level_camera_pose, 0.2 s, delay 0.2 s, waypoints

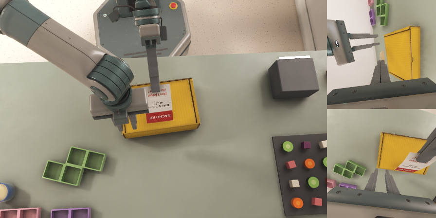R -96 765 167, 1 99 -14, 99 1 14, 26. L -18 728 264, 11 54 -83, -8 84 54, 0. Base. Camera 899, 1 96 27, 100 -1 0
R476691292501599486599501514026 L496682316511554417492584554000 B500500500

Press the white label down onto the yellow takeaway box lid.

R488692295501599486599501514026 L495691318510554417493584554001
